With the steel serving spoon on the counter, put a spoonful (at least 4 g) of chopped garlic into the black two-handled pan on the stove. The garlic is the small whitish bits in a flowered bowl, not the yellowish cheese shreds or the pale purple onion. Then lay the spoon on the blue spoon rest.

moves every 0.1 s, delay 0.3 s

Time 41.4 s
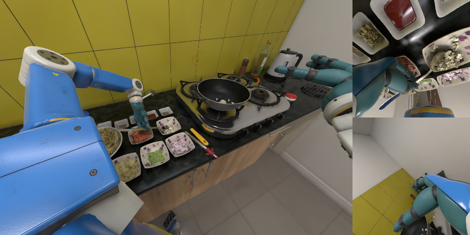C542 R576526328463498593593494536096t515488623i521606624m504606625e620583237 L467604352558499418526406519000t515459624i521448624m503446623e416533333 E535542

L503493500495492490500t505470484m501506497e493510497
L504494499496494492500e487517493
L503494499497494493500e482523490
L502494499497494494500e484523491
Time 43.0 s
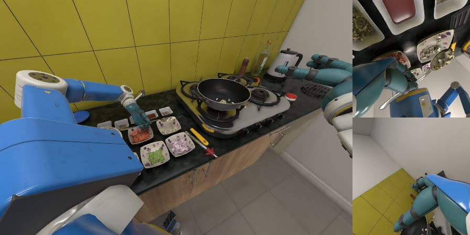C542 R576526328464498593593494536096t515488623i521606624m504606625e620583237 L470599354568474432498406534000t515459624i521448624m504446624e407545328 E535542

L501494496500496494500e489512491
L501492494500495492500e484519486
L500490493501494491500e482520483
L500489493501494491500e482521482
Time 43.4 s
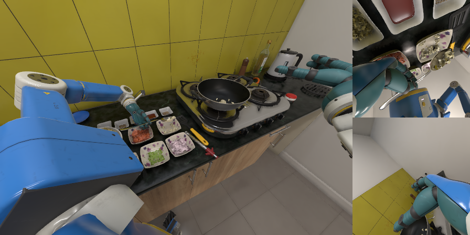C542 R576526328463498593593494536096t515488623i521606624m504606625e620583236 L470598353569472433494406534000t515459624i521448625m504446624e405547326 E535542

Re499500501 L502482494501492491500e482518479
L508472494500491492500e481517476
L512460495500489494500e481512475
L518452496500489497500e484506478
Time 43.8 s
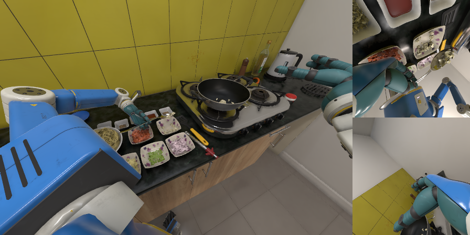C542 R576526328463498593593494536096t515488623i521606624m504606625e621583237 L470594352571464439481407532000t515459624i521448625m504446624e398554319 E535542

L523449497500490500500t504471485e489506484
L529447498501490502500e494511490
L532449500502490502500e498517495
L533452500503490502500e503519502
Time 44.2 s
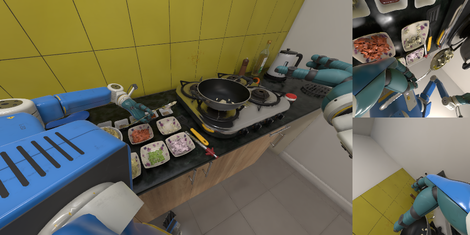C542 R576526328463498593593494536096t515488623i521606624m504606625e621583237 L477577351577461449473408529000t515459624i521448624m504446624e392556311 E535542

L536457502503492503500e509517511
L542467506502494503500e519516524
L548479511502496504500e529517534
L553489514502498504500e538520540
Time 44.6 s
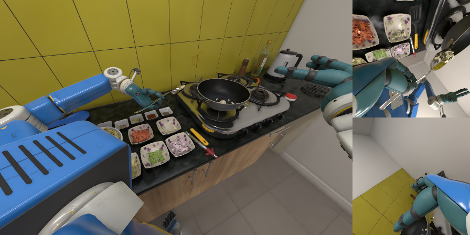C542 R576526329463498593593494536096t515488623i521606624m504606625e621583237 L490560352584466459473406522000t515459624i521448624m504446624e392563311 E535542

L555495516502500505500e542513541
L555498515501501505500
L553498516502501506500
L548500516502502509500
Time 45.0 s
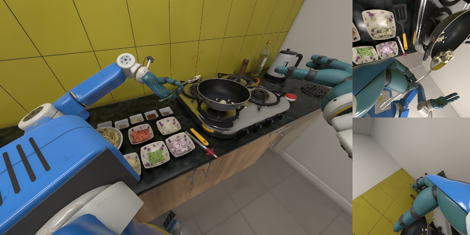C542 R576526329464498593593494536096t515488623i521606624m504606625e620583237 L510554357587471460478405520000t515459624i521448625m504446624e406569325 E535542

L539502516503504513500
L529504514503506517500
L520504512504507519500
L516504511504508519500e541476519
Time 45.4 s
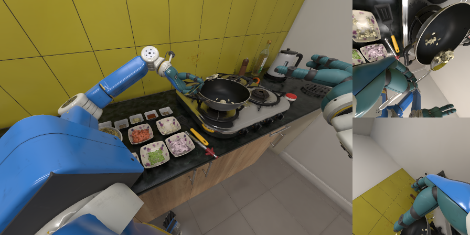C542 R576526328464498593593494536096t515488623i521606624m504606625e620583237 L529555364588482456490402518000t515459624i521448625m504446624e423567339 E535542

L515504511504508519500
L515504511504508519500
L515504511504508520500
L515503510505508519500
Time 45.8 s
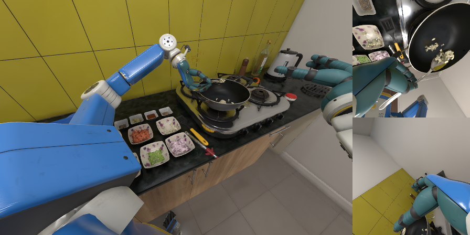C542 R576526328464498593593494536096t515488623i521606624m504606625e620583237 L535559369584506446516402513000t515459624i521448625m504446624e439558347 E535542

L513502506506509518500e544470504
L509500502508509517500e535466501
L505498500510509516500e529466498
L503498499511510516500e529468496
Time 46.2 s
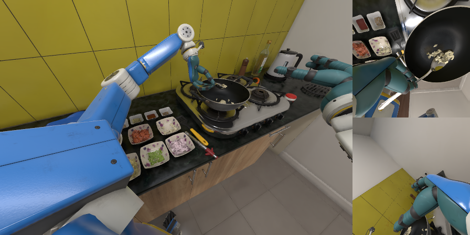C542 R576526328464498593593494536096t515488623i521606624m504606625e620583237 L541562373571533437544410503000t515459624i521448625m504446624e457549350 E535542

L503499498511510515500e527471495
L504499498511510515500e527471493
L504500498511510515500e528470491
L504499498511510516500e530470488
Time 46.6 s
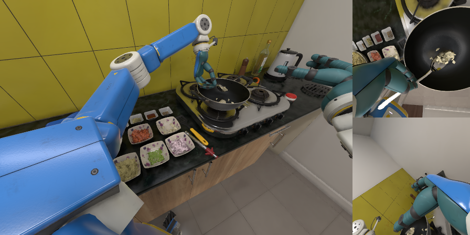C542 R576526328464498593593494536096t515488623i521606624m504606625e620583237 L542562374555552435560421487000t515459624i521448625m504446624e468536349 E535542

L504499498511510516500e531472486
L504499498511510515500e531476485
L504499498511510515500e531480484
L504499498511510515500e530483484
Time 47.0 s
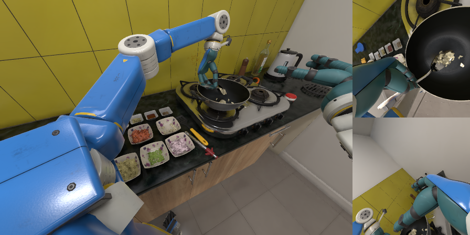C542 R576526328464498593593494536096t515488623i521606624m504606625e620583237 L542564374533571438572438468000t515459624i521448625m504446624e478525345 E535542

L503499497511510515500e529487486
L503500497511511515500t504470484i498522488m501506497
L503499496511511515500e525491484
L503499496512511514500e524487483
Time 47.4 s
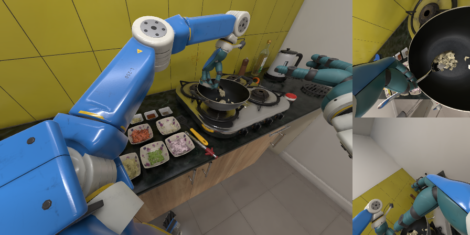C542 R576526328464497593593494536096t515488623i521606624m504606625e620583237 L543565374506585447577462448000t515459624i521448624m504446624e489517339 E535542

L503498496512511513500e521486482
L502498496512511513500e519491485
L503498496512511514500
L502498496512511514500
